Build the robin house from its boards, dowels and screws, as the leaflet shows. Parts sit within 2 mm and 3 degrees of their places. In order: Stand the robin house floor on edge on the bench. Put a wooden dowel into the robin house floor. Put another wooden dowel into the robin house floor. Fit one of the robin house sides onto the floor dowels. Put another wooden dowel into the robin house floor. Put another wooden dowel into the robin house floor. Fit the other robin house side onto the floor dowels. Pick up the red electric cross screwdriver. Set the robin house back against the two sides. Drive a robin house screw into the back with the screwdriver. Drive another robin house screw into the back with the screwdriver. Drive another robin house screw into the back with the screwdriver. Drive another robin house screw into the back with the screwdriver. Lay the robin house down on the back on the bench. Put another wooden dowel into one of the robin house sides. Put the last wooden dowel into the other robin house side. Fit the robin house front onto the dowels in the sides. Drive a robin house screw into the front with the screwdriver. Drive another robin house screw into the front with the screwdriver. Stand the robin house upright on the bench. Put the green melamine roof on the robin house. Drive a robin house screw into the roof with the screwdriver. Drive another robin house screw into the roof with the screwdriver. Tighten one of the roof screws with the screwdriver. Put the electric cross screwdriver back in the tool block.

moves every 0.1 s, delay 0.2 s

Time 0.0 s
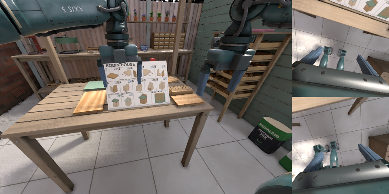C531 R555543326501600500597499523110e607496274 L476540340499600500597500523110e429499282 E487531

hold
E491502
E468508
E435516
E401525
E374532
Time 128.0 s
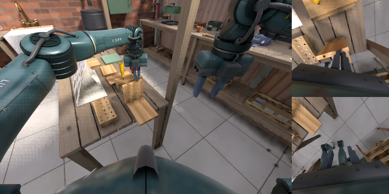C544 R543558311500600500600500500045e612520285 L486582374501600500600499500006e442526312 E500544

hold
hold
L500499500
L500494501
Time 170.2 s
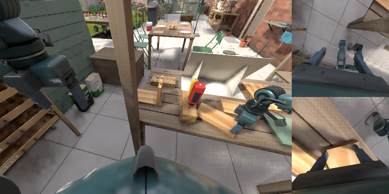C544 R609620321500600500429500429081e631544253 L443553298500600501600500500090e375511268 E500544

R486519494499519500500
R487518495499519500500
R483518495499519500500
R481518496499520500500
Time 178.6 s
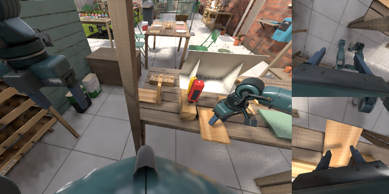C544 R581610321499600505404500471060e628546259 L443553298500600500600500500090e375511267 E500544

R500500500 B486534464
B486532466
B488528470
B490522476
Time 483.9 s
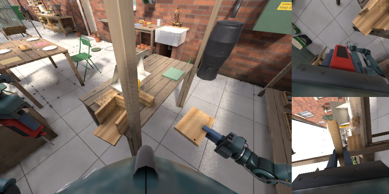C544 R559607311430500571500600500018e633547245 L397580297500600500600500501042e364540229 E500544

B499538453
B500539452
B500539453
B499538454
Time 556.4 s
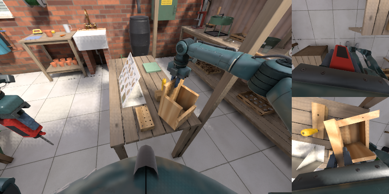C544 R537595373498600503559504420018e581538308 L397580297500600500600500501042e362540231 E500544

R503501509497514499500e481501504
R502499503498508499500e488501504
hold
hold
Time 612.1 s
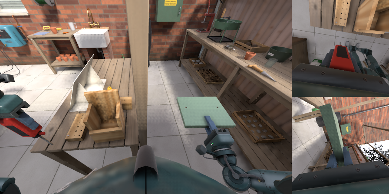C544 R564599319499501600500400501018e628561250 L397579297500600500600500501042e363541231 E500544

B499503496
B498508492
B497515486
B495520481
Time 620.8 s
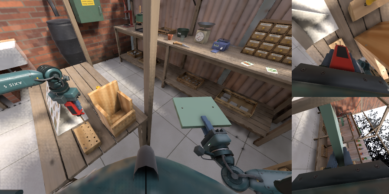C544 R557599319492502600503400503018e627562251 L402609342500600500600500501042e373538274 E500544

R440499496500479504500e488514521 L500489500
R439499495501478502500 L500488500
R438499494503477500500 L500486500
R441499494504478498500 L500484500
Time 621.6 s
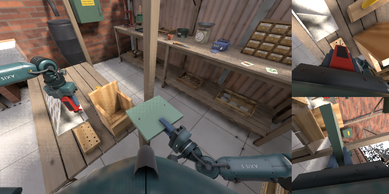C544 R510599315437501578504400505018e615575267 L402601342500600500600500501042e373535273 E500544

R490499499 L511468487
L521455477
R500499499501500501500 L528453475
L531456479
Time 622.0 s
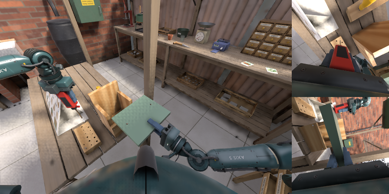C544 R499599314426500567500400501018e611575273 L404592340500600500600500501042e372533271 E500544

L534460489e507484509
L536463498e513482518
L540463506e519480525
L542463510e524478528
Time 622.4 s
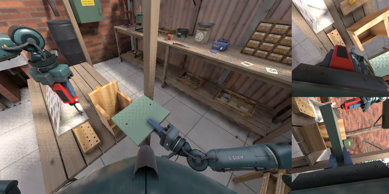C544 R499599314426500567500400500018e611576273 L416573332500600501600500501042e372528271 E500544

L542464513e528476528
L541466515500499499500
L538473522
L535478530
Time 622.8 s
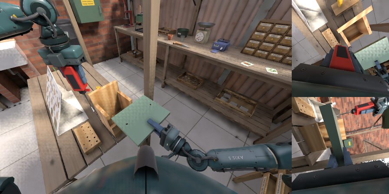C544 R499599314426500567500400500018e611576273 L433558336500600500600500501042e382519282 E500544

L530487534
L525492534
L517496528
L510498518
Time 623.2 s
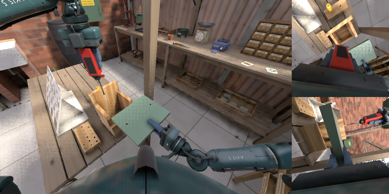C544 R499599314426500567500400500018e611576273 L448549347501600499600499502042e397513294 E500544

R500498499 L504499508
hold
L499499500
hold
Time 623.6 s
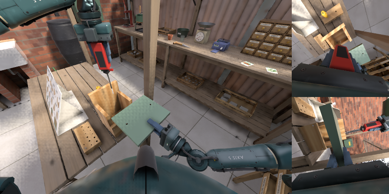C544 R499599314426500567500400501018e611576273 L453548355501600500600499502042e406512299 E500544

hold
hold
R496499503
R490499507
R481498514
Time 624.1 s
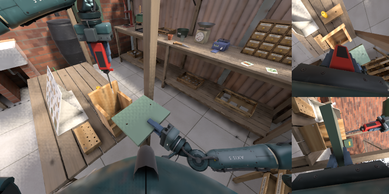C544 R499599314426500567500400501018e611576273 L453548356501600500600499502042e406512299 E500544

R474499520501501501500
R468499524501501502500
R465499525e466509525
R465499525500501501500
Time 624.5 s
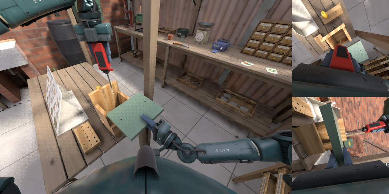C544 R490599320426500568501400500018e605579278 L453548356501600500600499502042e406512299 E500544

R467499524
R472500521
R477500517
R481501514501501501500
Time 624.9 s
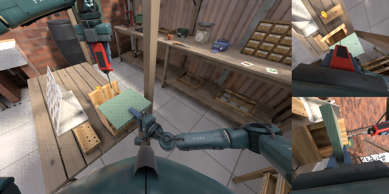C544 R476600331427500568501400501018e591582288 L453549356501600500600499502042e406512299 E500544

R484501512
R490501508
R494499505
hold
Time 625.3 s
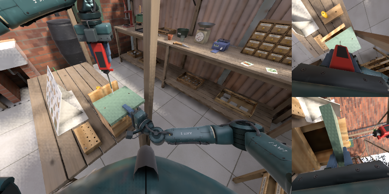C544 R468601336428500569501400501018e581584292 L453549356501600500600499502042e406512299 E500544

hold
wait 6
R501498499
hold
hold
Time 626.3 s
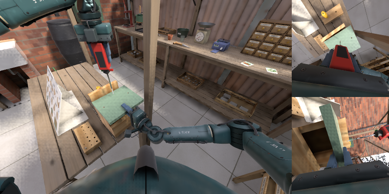C544 R467601337428500569501400501018e580585292 L453549356501600500600499502042e406512299 E500544

hold
R498499500501500500500
R496501500501499500500
R493502499502498499500
R492504499502498499500
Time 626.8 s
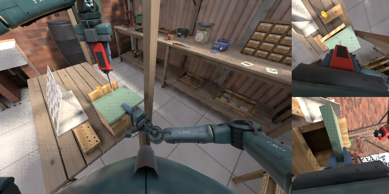C544 R467601337428500569501400501018e580584292 L453549356501600500600499502042e406512299 E500544

R493503499
R495502499501499500500e496498504
Re498497504
R500499500
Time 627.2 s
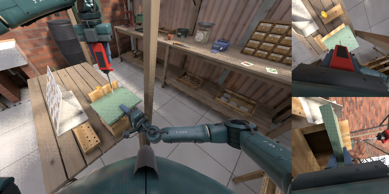C544 R464603337426501567499400500018e577585293 L453549356501600500600499502042e406512299 E500544

hold
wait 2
R499499500
R498501501
R498502501500500500500
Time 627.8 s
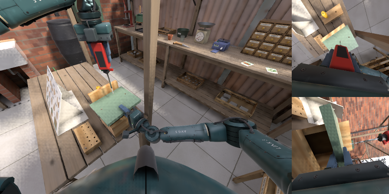C544 R463603337426501567498400499018e577584294 L453548356501600500600499502042e406512299 E500544

R499503500
hold
R500501500
hold
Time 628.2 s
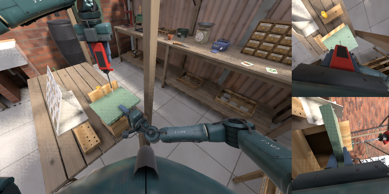C544 R463604337426500567499400499018e576585294 L453548356501600500600499502042e406512299 E500544

hold
hold
L497499496500500501500
L493499491500501502500
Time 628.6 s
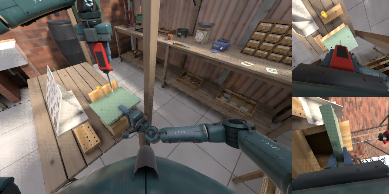C544 R463604337426500567500400499018e576585294 L453548356501600500600499502042e406512299 E500544

L488499483501502502500
L484499477501502502500
L480501472500501501500e473499481
L480503470499499500500
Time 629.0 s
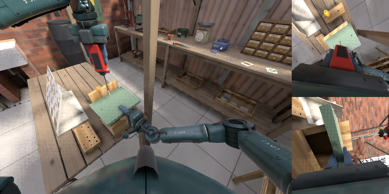C544 R463604337426500567500400499018e576585293 L450549351498600501600502500042e402512297 E500544

L484505475499498499500
L489507482499498498500
L494507490
L497505496
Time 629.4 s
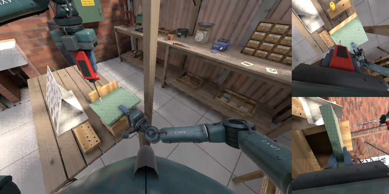C544 R463604337426500567500400499018e576585294 L442550340499600501600501501042e391513289 E500544

L499502499
hold
hold
hold
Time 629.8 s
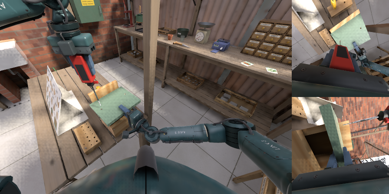C544 R463604337426500567500400499018e576585294 L441552338499600500600501502042e388515287 E500544

hold
L500501499
L500502497
L500504495
L501505494
L501505496
L500503498
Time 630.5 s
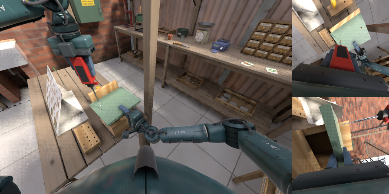C544 R463604337426500567500400499018e576585294 L441554337499600500600501502042e387515286 E500544

hold
hold
hold
L500500499
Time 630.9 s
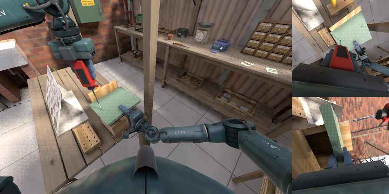C544 R463604337426500567500400499018e576585294 L441555336499600500600501502042e386516286 E500544

L500503499
L500506499
L500507499
L500507499
L500505500
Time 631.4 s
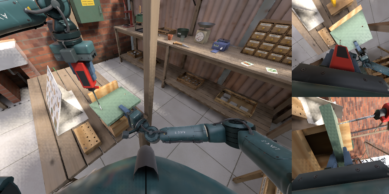C544 R463604337426500567500400499018e576585294 L441557336499600500600501502042e386517286 E500544

L500505500
L500506500
L500506500
L500504500
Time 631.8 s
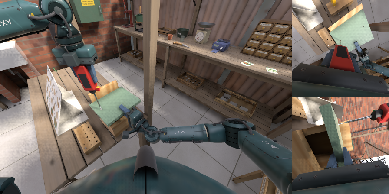C544 R463604337426500567500400499018e576585294 L441560336499600500600501502042e385518286 E500544

L500502499
L500501499
hold
L500501500
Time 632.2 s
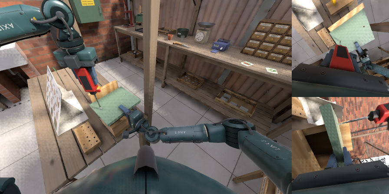C544 R463604337426500567500400499018e576585294 L441562336499600501600501502042e385519286 E500544

hold
L500504500
L500509500
L500511500
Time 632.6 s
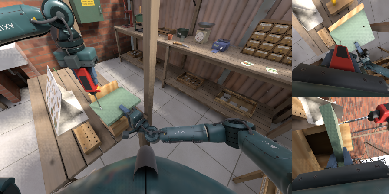C544 R463604337426500567500400499018e576585294 L441562336499600501600501502042e385519286 E500544

hold
hold
hold
hold
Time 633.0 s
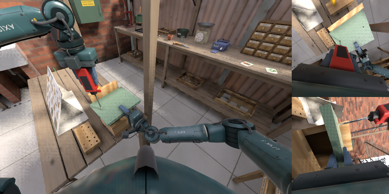C544 R463604338426500567499400499018e576585294 L441562336500600502600500502042e385519286 E500544

hold
hold
hold
R499501501
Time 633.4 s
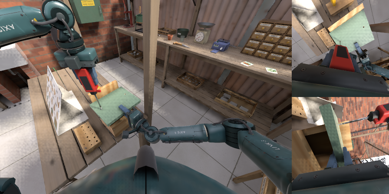C544 R463604338426500567499400499018e576585294 L441562336499600502600501502042e385519286 E500544

hold
L499509499
L499509499
hold
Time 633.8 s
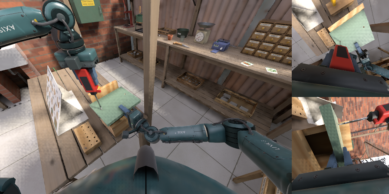C544 R463604338426500567500400499018e576585294 L441563336499600502600501502042e385519286 E500544

hold
hold
hold
hold
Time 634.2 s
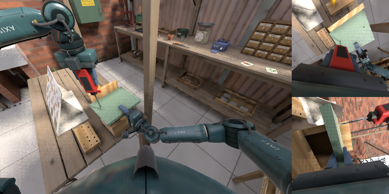C544 R463604338426500567500400499018e576585294 L441563336499600502600501502042e385519286 E500544

hold
L500503499499500500500
L500499500
L500494500500500500500
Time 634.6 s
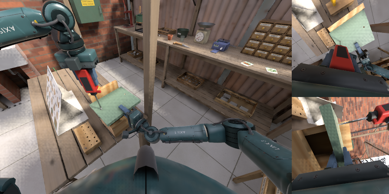C544 R463604337426500567500400499018e576585294 L441563336499600502600501503042e385520286 E500544

L500490499
L500485499
L499484499
L491495492501502502500
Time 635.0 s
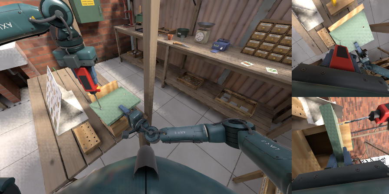C544 R463604337426500567500400499018e576585294 L441561335499600502600501503042e385519286 E500544

L483510483502505504500
L478526476502505505500
L477536474501504504500
L476542473500503502500e477519473
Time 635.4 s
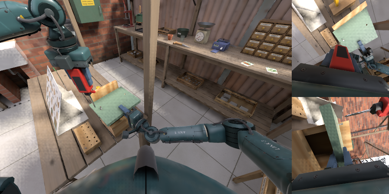C544 R463604337426500567500400499018e576585294 L437561331496600504600505499042e382519283 E500544

L476544473e478519470
L478543473498500499500e480521470
L479543473497499497500e482522468
L480542474498497496500e483518464
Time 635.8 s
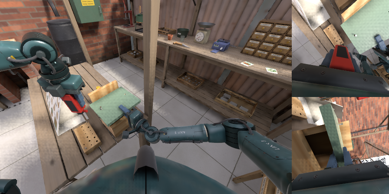C544 R463604337426500567500400499018e576585294 L427580320493600505600507495042e373527271 E500544

L482539476498495496500
L486533481498495496500
L491527488498497497500
L495519494
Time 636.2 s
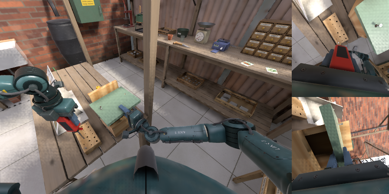C544 R463604337426500567500400499018e576585294 L418597310498600501600502500042e366535257 E500544

L498511498500499500500
L500504500
L500501500
hold
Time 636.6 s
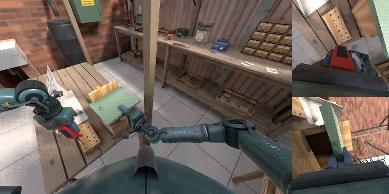C544 R463604337426500567500400499018e576585294 L417605307500600500600500502042e365538253 E500544

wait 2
L500501499
L500503498
L499506496
L499507496
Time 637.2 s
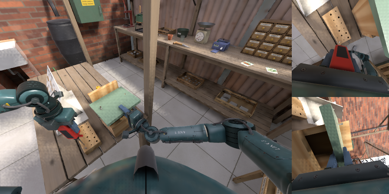C544 R463604337426500567500400499018e576585294 L416605307500600500600500502042e365538253 E500544

L499505497
L499503499
hold
L500500500
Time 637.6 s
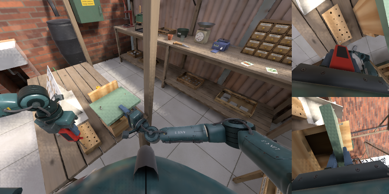C544 R463604337426500567500400499018e576585294 L416608306500600500600500502042e364538252 E500544

hold
hold
L500500500
L500502500
L500504500
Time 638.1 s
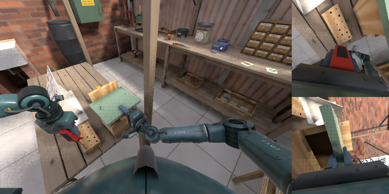C544 R463604337426500567500400499018e576585294 L416608306500600500600500502042e364539252 E500544

L500505500
L500505500
hold
L500503500
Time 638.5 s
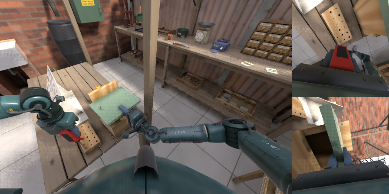C544 R463604337426500567500400499018e576585294 L416610306500600500600500502042e364539253 E500544

L499500500
hold
L500500499
L500501499
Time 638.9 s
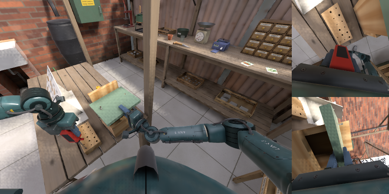C544 R463604337426500567500400499018e576585294 L416610306500600500600500502042e364539253 E500544

hold
hold
hold
L499499500
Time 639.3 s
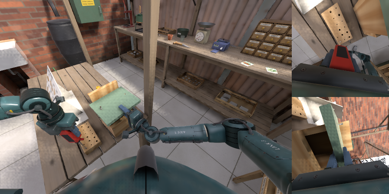C544 R463604337426500567500400499018e576585294 L416610305500600500600500502042e364539252 E500544

L499498500
L500496501
L501494501
L500492501
